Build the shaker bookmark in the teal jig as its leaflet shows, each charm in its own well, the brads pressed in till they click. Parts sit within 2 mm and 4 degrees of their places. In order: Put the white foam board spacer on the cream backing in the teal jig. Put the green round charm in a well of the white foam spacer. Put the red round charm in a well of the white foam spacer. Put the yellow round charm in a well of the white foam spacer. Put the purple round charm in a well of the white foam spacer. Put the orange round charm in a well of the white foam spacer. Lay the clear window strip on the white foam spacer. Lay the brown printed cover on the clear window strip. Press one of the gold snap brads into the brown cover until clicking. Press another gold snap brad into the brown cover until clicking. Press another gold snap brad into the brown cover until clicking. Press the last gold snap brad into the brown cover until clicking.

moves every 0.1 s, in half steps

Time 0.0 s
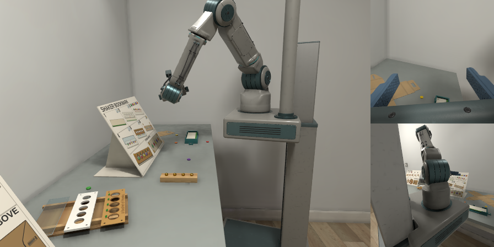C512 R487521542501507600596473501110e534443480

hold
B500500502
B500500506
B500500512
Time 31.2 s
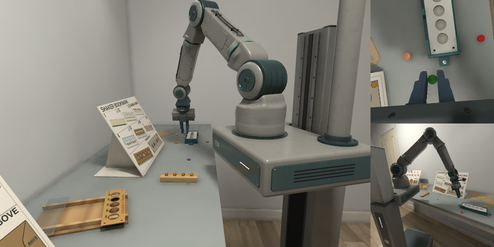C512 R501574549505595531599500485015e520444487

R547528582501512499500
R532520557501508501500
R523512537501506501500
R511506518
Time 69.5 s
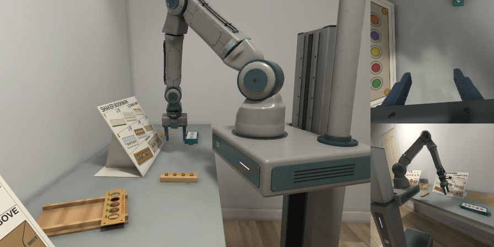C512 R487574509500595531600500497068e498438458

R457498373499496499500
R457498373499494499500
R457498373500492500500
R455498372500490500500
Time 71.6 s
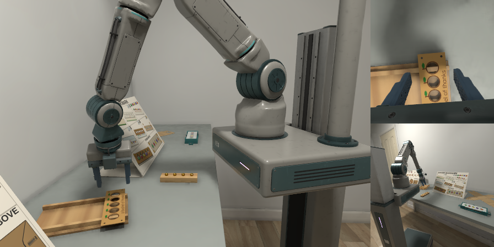C512 R446576407493595529597500524068e490443392

hold
hold
R499500501
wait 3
R504516493
R505532486
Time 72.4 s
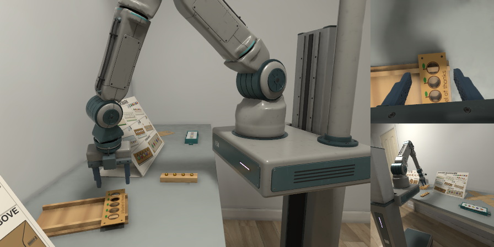C512 R446577407493596529597500524068e490444391

R504536484
R502530489
R504526496
R501522499
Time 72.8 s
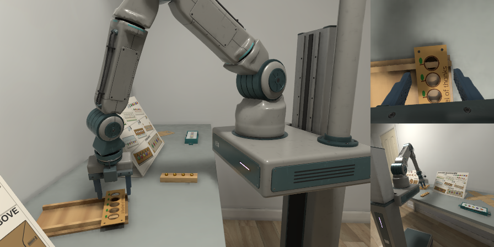C512 R447584405493595529597500524068e487449387

R500514500
hold
hold
R500500500500500500484
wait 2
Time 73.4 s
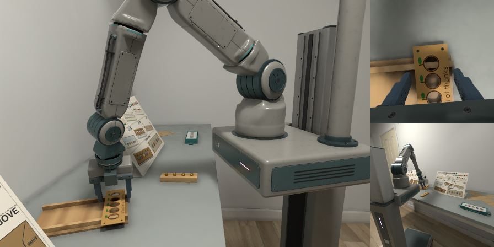C512 R447586405493595529597500524068e486450387

hold
hold
hold
hold
hold
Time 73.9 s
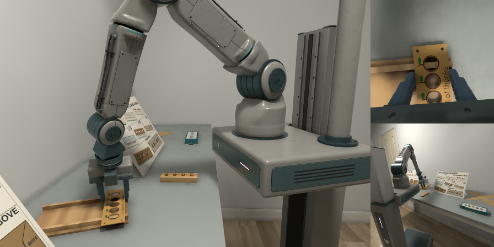C512 R447586405493595529597500524055e486450387

R503478506
R508456515
R526452548500504500500
R543462583500510500500
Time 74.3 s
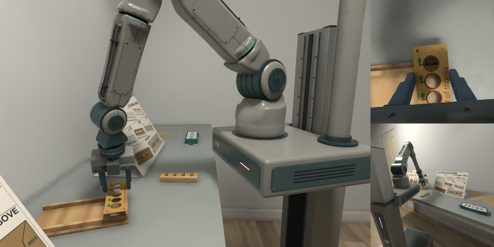C512 R449579409493595529597500523055e490444391

R554468607500512500500
R560470618500512500500
R559472622500514500500
R557476624500514500500
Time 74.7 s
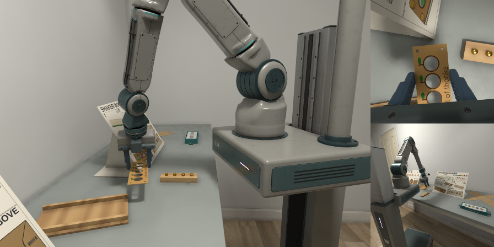C512 R462573434496596529599500513055e494435404

R553480625500512500500
R551484628501512499500
R548488631501510499500
R544492630500510500500
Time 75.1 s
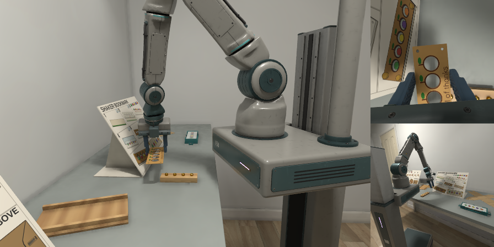C512 R473569461499596529600500505055e495431421

R542496631500510500500
R538500633500510500500
R538502633500508500500
R539504631501508499500
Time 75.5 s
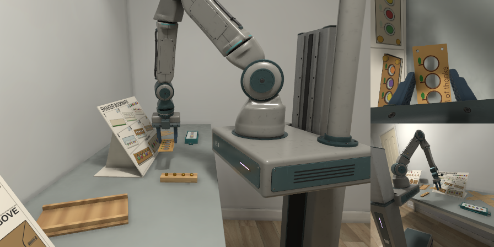C512 R482569490501596529600500498055e498432444

R539508631
R539512631500504500500
R539516631500504503500
R539518631501504501500e547534600
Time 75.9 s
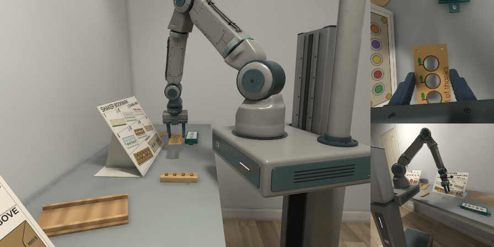C512 R490572519502596529600500494055e507437469

R538518630501504501500e551538596
R538520630500504500500e559544592
R538520630
R538520630501502501500
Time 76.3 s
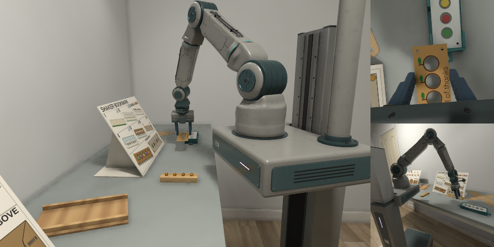C512 R499576547503596529600499492055e520447489

R536518629
R536520626
R534518616
R530516601
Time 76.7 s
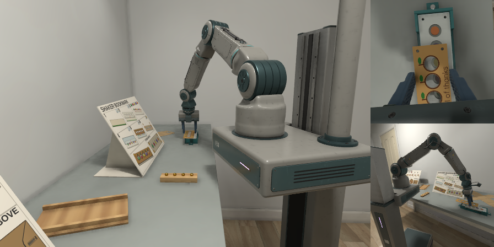C512 R507580575503596529600499491055e534461504

R518512571
R512508543
R504502520
hold
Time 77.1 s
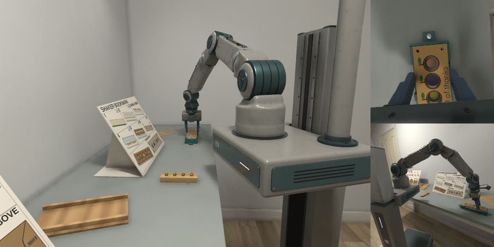C512 R510582586503596529600500491055e538469509

hold
hold
hold
R500500500
R500504500
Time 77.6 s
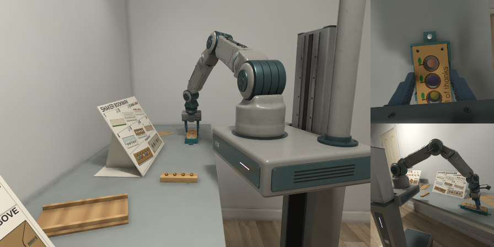C512 R510582586503595530600500491055e538469509

R500512500
R500512500
R499506499
hold
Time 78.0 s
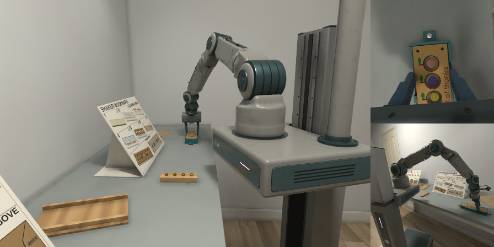C512 R510584586503595530600500491055e538470510

hold
R500502500
R500502500500502500510
R500502500500502500509
